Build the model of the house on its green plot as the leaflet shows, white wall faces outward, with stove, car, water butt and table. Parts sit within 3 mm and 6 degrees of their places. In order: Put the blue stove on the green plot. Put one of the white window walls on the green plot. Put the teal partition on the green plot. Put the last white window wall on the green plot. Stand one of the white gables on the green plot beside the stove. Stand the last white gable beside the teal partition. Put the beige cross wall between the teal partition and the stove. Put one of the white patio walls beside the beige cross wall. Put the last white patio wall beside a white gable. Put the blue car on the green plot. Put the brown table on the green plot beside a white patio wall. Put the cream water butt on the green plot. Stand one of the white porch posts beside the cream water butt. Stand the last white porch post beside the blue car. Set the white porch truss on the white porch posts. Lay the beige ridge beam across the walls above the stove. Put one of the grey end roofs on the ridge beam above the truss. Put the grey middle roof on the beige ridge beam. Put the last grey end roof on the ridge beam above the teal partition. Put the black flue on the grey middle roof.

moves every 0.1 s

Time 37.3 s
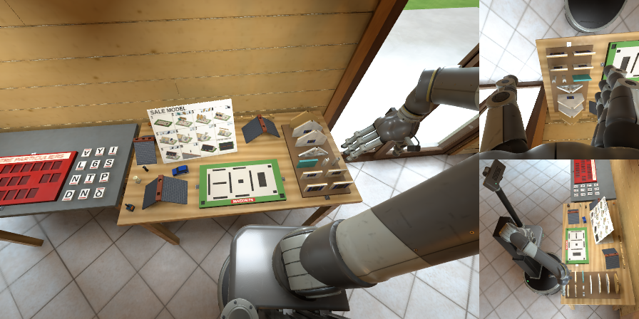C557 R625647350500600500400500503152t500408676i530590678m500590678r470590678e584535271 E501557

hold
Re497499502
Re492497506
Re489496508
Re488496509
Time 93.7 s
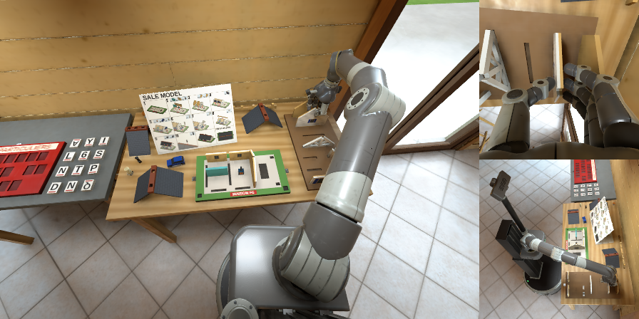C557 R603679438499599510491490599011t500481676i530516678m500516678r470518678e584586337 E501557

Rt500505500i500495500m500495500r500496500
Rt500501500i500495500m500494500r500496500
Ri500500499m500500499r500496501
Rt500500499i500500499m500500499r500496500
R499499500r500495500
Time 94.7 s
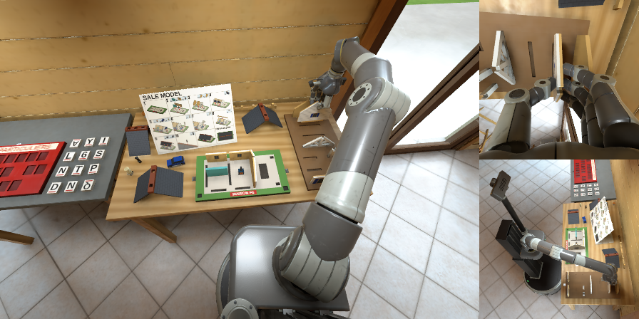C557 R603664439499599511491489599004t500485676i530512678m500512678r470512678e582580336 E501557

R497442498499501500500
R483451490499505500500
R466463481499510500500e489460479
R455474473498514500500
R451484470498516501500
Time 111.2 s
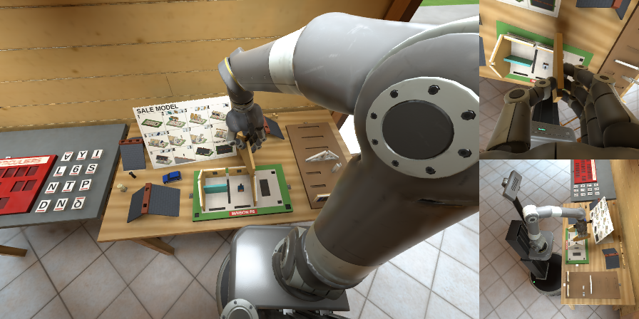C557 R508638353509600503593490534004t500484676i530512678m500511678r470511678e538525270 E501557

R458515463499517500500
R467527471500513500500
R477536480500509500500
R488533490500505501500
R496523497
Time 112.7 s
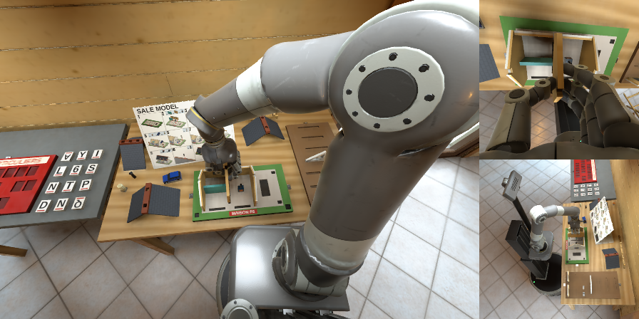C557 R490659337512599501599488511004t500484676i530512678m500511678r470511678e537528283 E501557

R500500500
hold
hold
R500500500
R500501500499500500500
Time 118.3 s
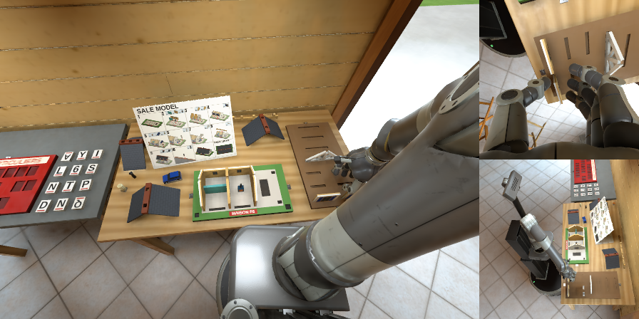C557 R606666329500600510515490598031t500472676i530526678m500526678r470526678e556526270 E501557

R558517497501481499500
R549524497501484499500
R539530498501487499500
R523528500501492499500
R508521500
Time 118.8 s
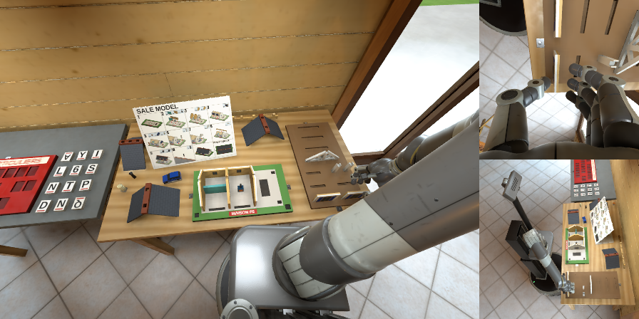C557 R626679328497599511491489599031t500472676i530526678m500526678r470526678e580535278 E501557

R500513501
R499507501
hold
hold
R499500500
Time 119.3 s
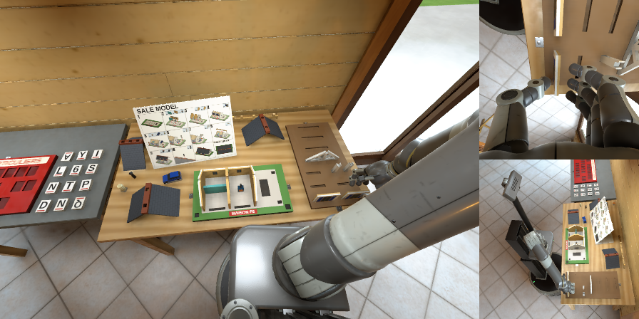C557 R627682328499599511491489599031t500472676i530526678m500526678r470526678e583536279 E501557

hold
Rt500504500i500496500m500496500r500497500
R500506500t500505500i500495500m500495500r500495500
R500513500t500505500i500495500m500495500
R501516500t500505500i500495500m500494500r500495500
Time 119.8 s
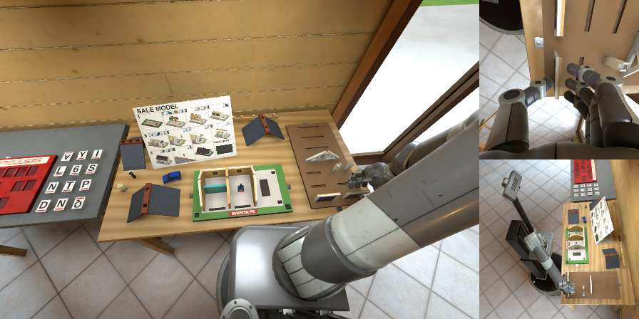C557 R627686328498599511491489599022t500476676i530521678m500521678r470522678e585538280 E501557

R500515500t500505500i500495500m500495500r500495500
R500510500500500499500t500505500i500495500m500494500r500495500
R500506500t500505500i500495500m500494500r500495500
R500502500t500505500i500495500m500494500r500495500
Rt500505500i500495500m500494500r500495500
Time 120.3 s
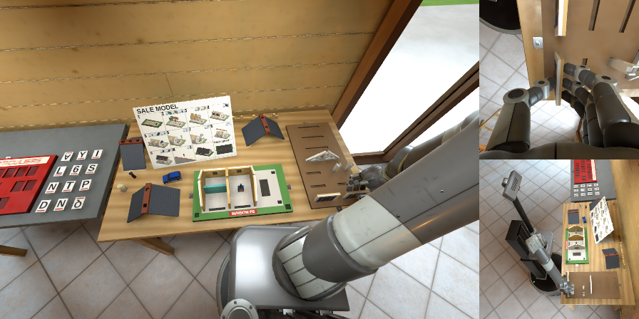C557 R627691328499599511491489599008t500482676i530514678m500514679r470515678e588540283 E501557

Rt500501500i500494500m500499500r500495500
Ri500494500r500495500
Rt500510496i500496498m500494497r500496498
Rt500521490i500492495m500488495r500492496
Rt500530485i500488494m500484494r500488494
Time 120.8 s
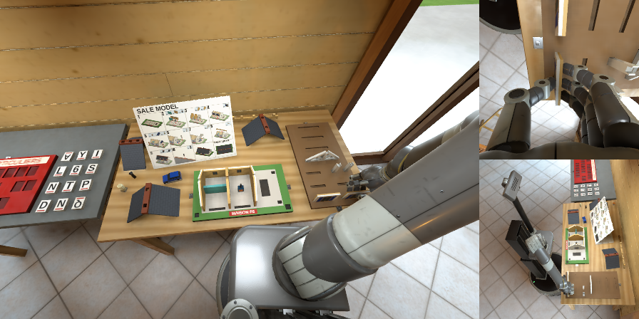C557 R627691328499599511491489599004t500484676i530512678m500512678r470512678e588540283 E501557

R500496500t500528486i500487494m500485494r500487494
R500490500
R500483500
R500478500
R500481500
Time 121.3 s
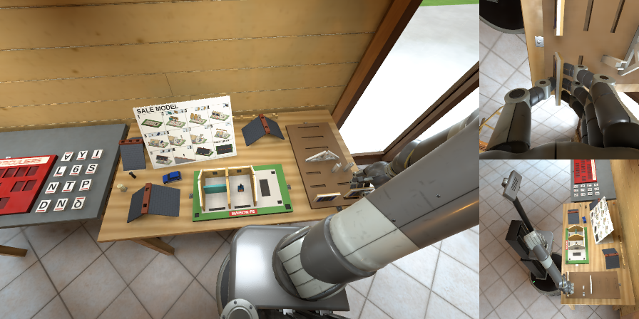C557 R627682328499599511491489599004t500485676i530512678m500512678r470512678e583537280 E501557

R500487500
R500493500
hold
hold
hold
B497500500
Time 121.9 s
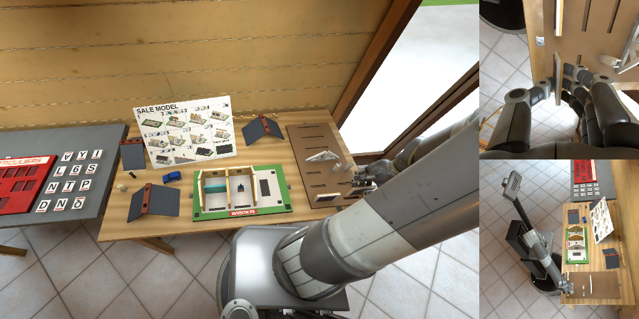C557 R627680328499599511491489599004t500485676i530512678m500512678r470512678e580535279 E501557

B486500500
B471500500
B458500500
R500499498 B450500501
B448500501
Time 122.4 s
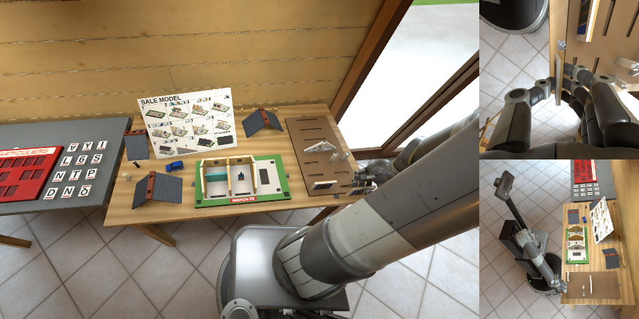C557 R627680328499599511491489599004t500485676i530512678m500512678r470512678e581535279 E501557

B452500500
B461500500
B475500500
hold
hold
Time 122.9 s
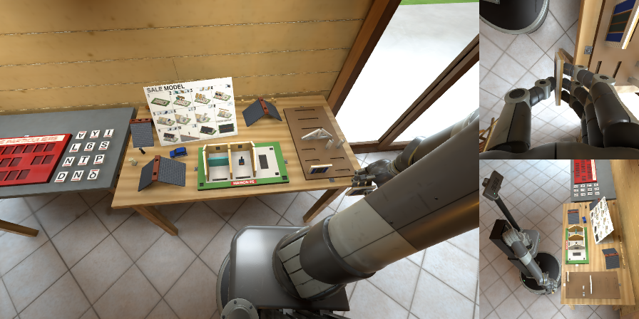C557 R627680328499599512491488599004t500485676i530512678m500512678r470512678e581535279 E501557

hold
hold
hold
hold
hold
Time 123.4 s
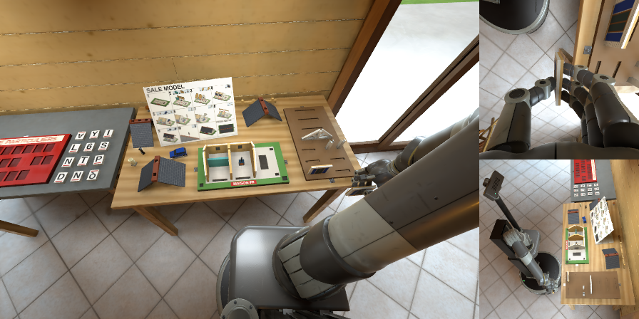C557 R627680328499599511491489599004t500485676i530512678m500512678r470512678e581535279 E501557

hold
R498492500
R493484502
R477477504
R461474508
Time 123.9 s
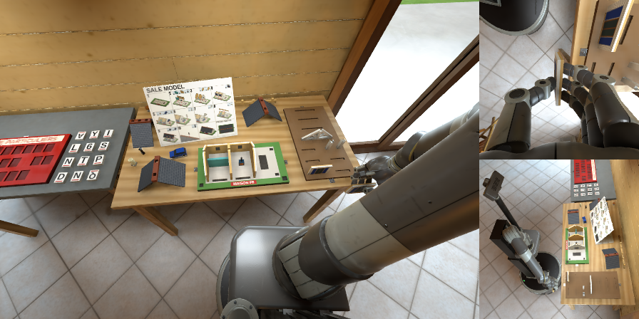C557 R622674329499599511491489599004t500485676i530512678m500512678r470512678e573532276 E501557

R450479510
R444486511
R442491512
R441494512
R440496512
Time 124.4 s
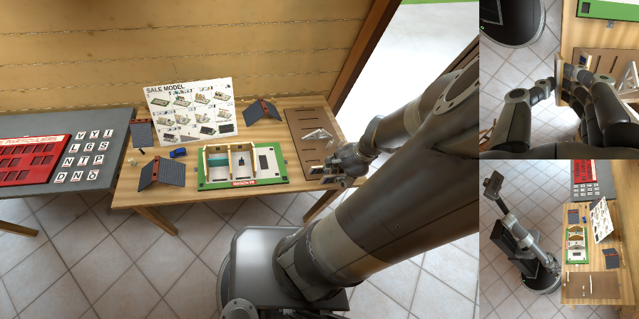C557 R592666335500599511491489599004t500485676i530512678m500512678r470512678e554526271 E501557

R441498512
R441499514
R441500516
R441500515
R441500513
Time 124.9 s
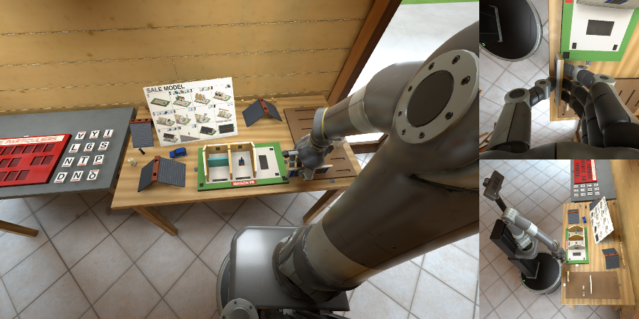C557 R559665343500599511491489599004t500485676i530512678m500512678r470512678e544525269 E501557

R441501510
R440502509
R440502510
R440502512
R443503512
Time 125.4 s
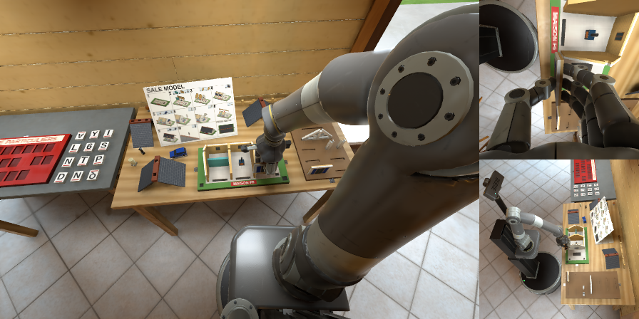C557 R525666349500599511491489599004t500485676i530512678m500512678r470512678e543526275 E501557

R448504511e502506528
R461505508e502506524
R476505505
R488505502t500525487m500484493r500486494
R496504501
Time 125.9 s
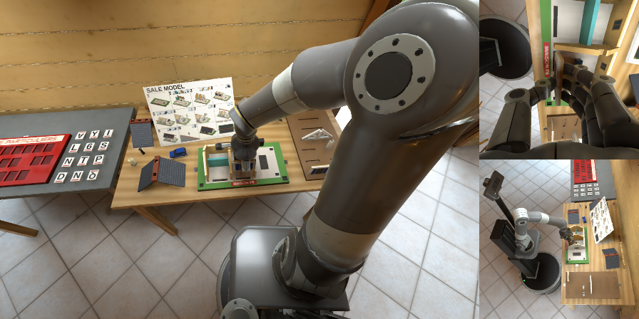C557 R507669353500599511491489599004t500485676i530512678m500512678r470512678e543529287 E501557

R499502501
R500501500
hold
hold
R500502500
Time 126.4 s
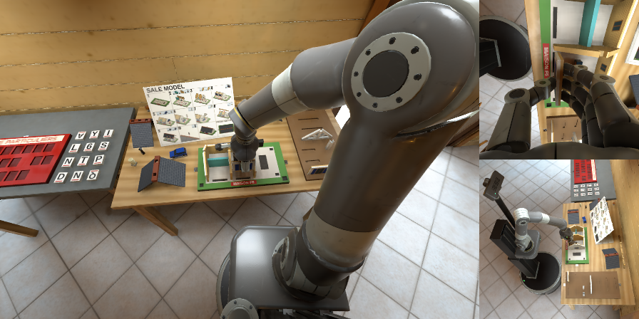C557 R506669353499599511491489599004t500485676i530512678m500511678r470512678e543529288 E501557

R500505500
R500506500
R500506500
R500505500
R501504500
